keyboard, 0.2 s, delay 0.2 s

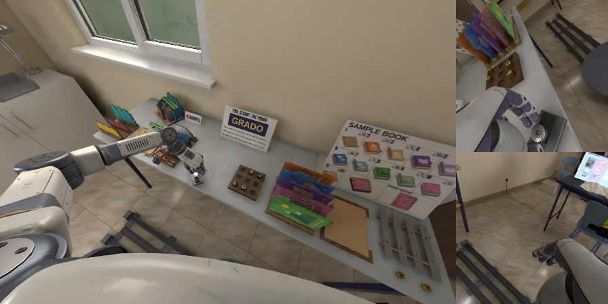R 656 471 -285, 38 92 -5, -15 0 -99, 96, tips 15 -12 123, 21 106 124, 4 106 125, -13 107 122, -28 104 102. L -156 623 388, -1 100 -1, -94 -1 35, 28, tips 15 -25 124, 24 -69 125, 6 -69 125, -10 -41 65, -21 -40 59. Base. Head 10 50. Camera 1427, 0 77 64, 100 0 0

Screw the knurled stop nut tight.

L> a1 w1 k1 q17 x1
